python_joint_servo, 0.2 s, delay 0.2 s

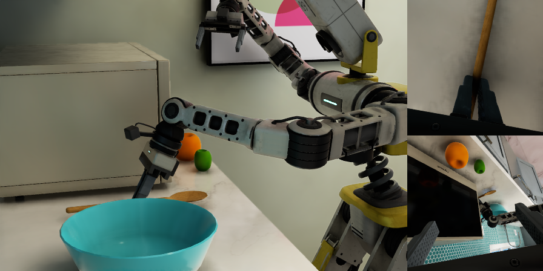R joints 31 100 16 100 141 -94 147, 317 -341 317, 39 63 -67, -88 48 -6, 110. L joints 86 26 -79 73 -116 80 49, 634 148 32, 46 2 -89, 4 -100 0, 10. Torso joints 393. Camera 788 1365 465, -23 -94 -23, -97 24 -1
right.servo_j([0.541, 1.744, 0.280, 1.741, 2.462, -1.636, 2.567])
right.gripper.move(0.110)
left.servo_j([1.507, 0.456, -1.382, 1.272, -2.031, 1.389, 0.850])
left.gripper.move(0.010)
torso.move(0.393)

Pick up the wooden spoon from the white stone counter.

right.servo_j([0.563, 1.693, 0.277, 1.786, 2.436, -1.644, 2.530])
right.gripper.move(0.105)
left.servo_j([1.483, 0.640, -1.333, 1.436, -1.902, 1.329, 0.526])
left.gripper.move(0.000)
